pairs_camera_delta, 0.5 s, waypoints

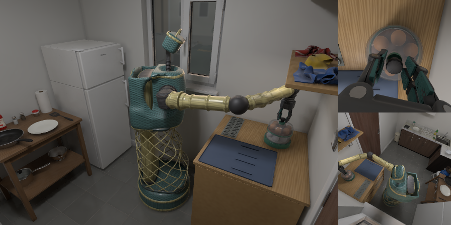R 844 43 1497, 0 89 46, 68 34 -65, 44. Base. Camera 956, 0 -88 -47

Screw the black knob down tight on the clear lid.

position x=+0 y=+0 z=+0 rotation rx=+0.0 ry=-51.4 rz=-27.1 | base forward=+0 left=+0 turn_left=+0.0
